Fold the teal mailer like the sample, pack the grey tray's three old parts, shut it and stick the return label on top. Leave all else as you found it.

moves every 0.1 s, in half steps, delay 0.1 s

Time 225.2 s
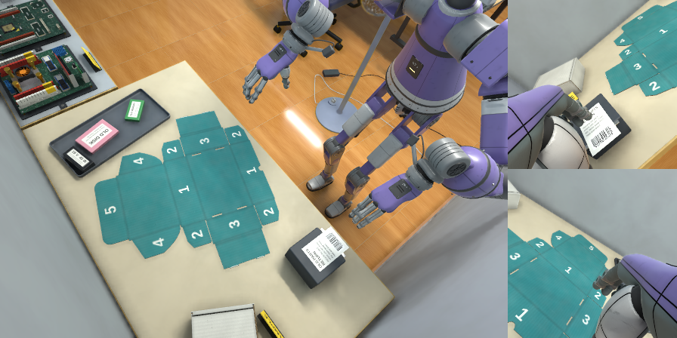C561 R532671407500600500412500452096t515488623i521606624m504606625r487607622e558642493 L600691331500600500587500548096t515512623i521394624m504394625r487393622e687679346

hold
R500512500 L500510500
R499532498502500499500e491514502 L500530500502500499500e505516494
R497546500e484526502 L500544500e505530486
R500544500e481536502 L501544502e502538483
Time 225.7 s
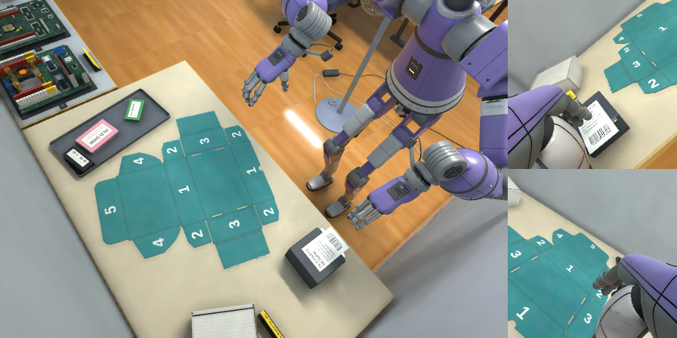C561 R532677407501600501412501452096t515488623i521606624m504606625r487607622e557643493 L600696331501600501587499548096t515512623i521394624m504394625r487393622e687681346

R501516502e487524502 L500518500e501524484
R501500502498500501500e492506503 L500504500498500501500e503506488
L499494498
R500496500
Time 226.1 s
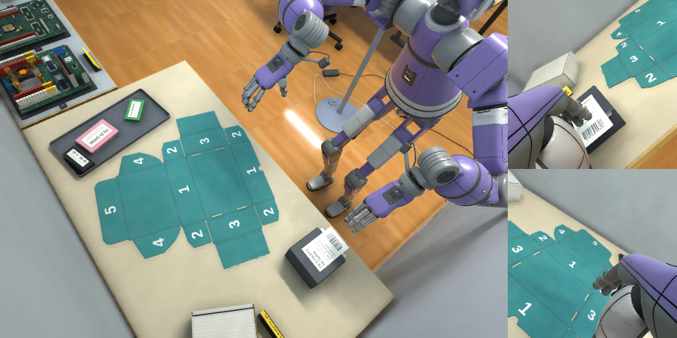C561 R532680407500600500412500452096t515488623i521606624m504606625r487607622e554649494 L600700331500600500587500549096t515512623i521394624m504394625r487393622e688686343

L500502500500500500500
hold
L500502503
L488506531498512504500
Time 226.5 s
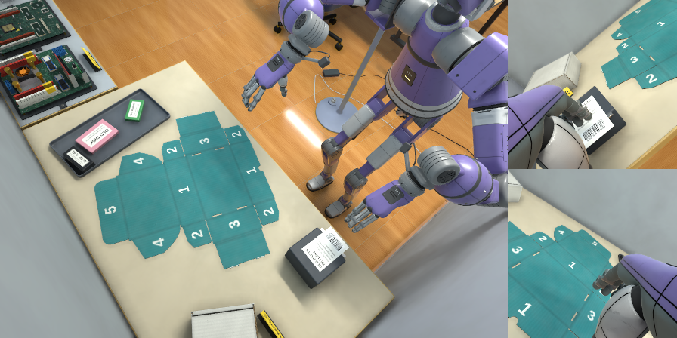C561 R532680408500600500412500452096t515488623i521606624m504606625r487607622e554648494 L600700331500600500587500549096t515512623i521394624m504394625r487393622e688686343

L473514568497524510500
L465520591498532511500
L463520595498534511500
L465520594497534512500
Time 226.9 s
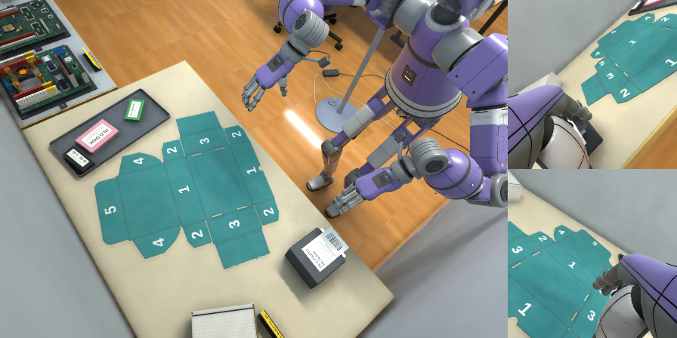C561 R532680408500600500412500452096t515488623i521606624m504606625r487607622e554648494 L594703345494600499595506532096t515512623i521394624m504394625r487393622e687689345

L465518591497532512500
L465520594498532511500
L465518591498532511500
L475512564499522508500
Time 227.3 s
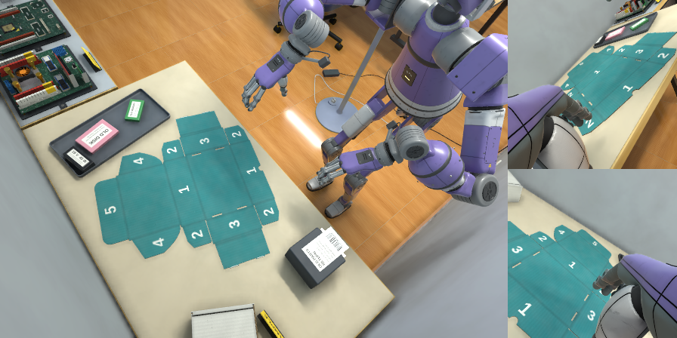C561 R532680407500600500412500452096t515488623i521606624m504606625r487607622e554648494 L587707365485599499599515508096t515512623i521394624m504394625r487393622e683696349

L491504524
L500502503500502500500
hold
hold
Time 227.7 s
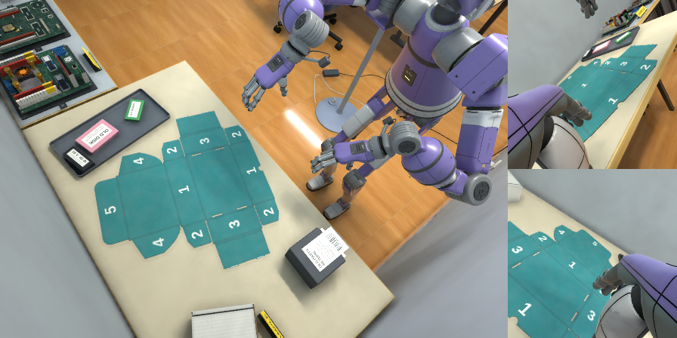C561 R532680407500600500412500452096t515488623i521606624m504606625r487607622e554648494 L584708371483598499598517501096t515512623i521394624m504394625r487393622e680698352

B505501498
B515505495
B527509490
B538512486
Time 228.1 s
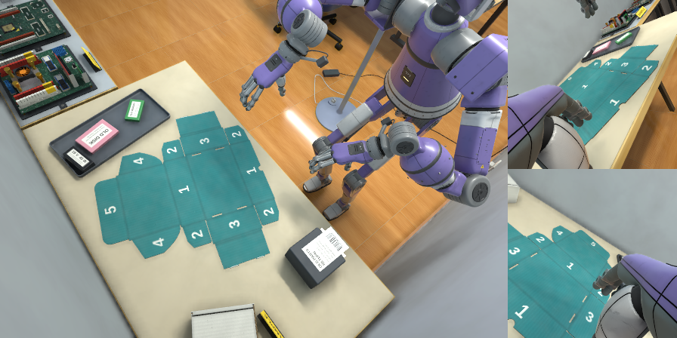C561 R530679407500600500412500453096t515488623i521606624m504606625r487607622e553648493 L581707369482598499598518500096t515512623i521394624m504394625r487393622e678698350

B548515483
B556517481
B560518479
B563519477
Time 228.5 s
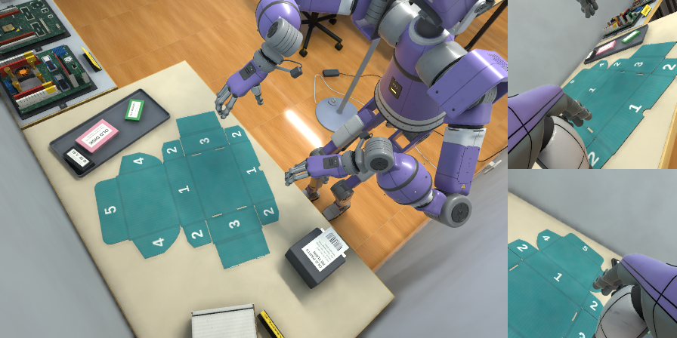C561 R511680398500600500410500457096t515488623i521606624m504606625r487607622e540648484 L561708358482598500598518495096t515512623i521394624m504394625r487393622e659698335

B561518478
B559517479
B552516481
B544514484
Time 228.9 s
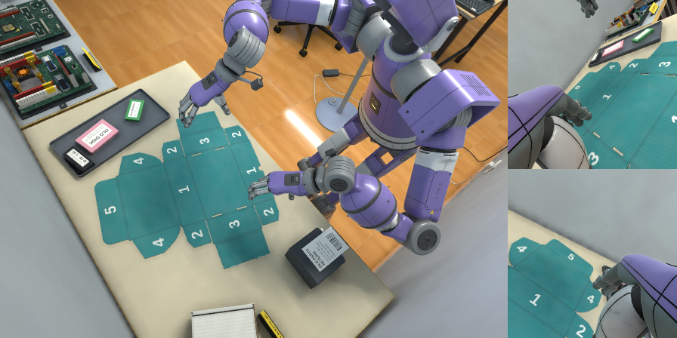C561 R488680388500600500407500463096t515488623i521606624m504606625r487607622e522648473 L535708345483599502598517489096t515512623i521394624m504394625r487393622e631698316

B534510488
B523507492
B510503496
hold
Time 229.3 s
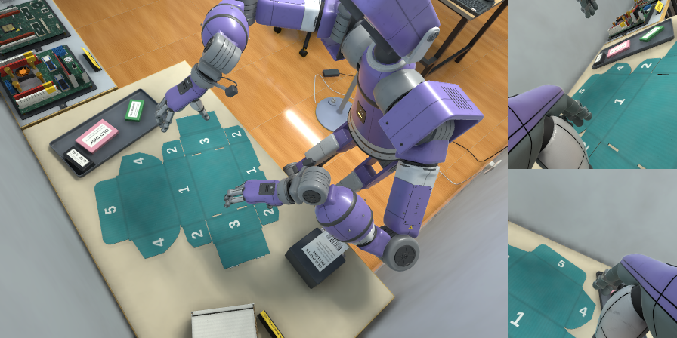C561 R475680384500600500406501466096t515488623i521606624m504606625r487607622e512648467 L521708340483599502597517486096t515512623i521394624m504394625r487393622e614698306

hold
hold
hold
hold
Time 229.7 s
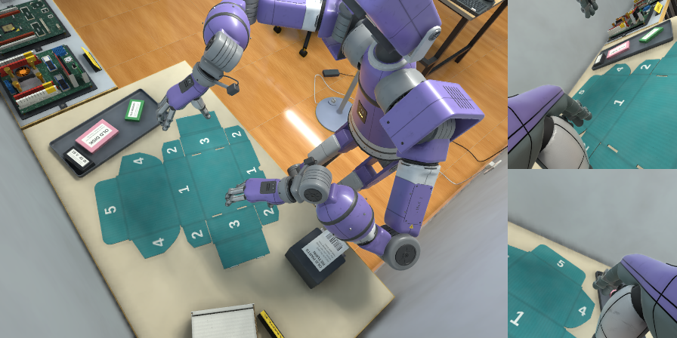C561 R477680385500600500406500466096t515488623i521606624m504606625r487607622e512648467 L522708341483598502597517486096t515512623i521394624m504394625r487393622e614698306

hold
hold
hold
R502502499499500498500
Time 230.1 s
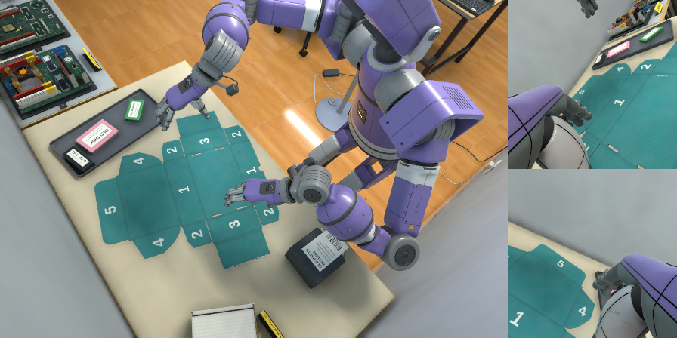C561 R476680385500600500406500466096t515488623i521606624m504606625r487607622e512648467 L522708341483598502597517486096t515512623i521394624m504394625r487393622e613698306

R506506495495502494500
R514510492490504487500
R520512487486506481500
R527516482482508476500e501508504
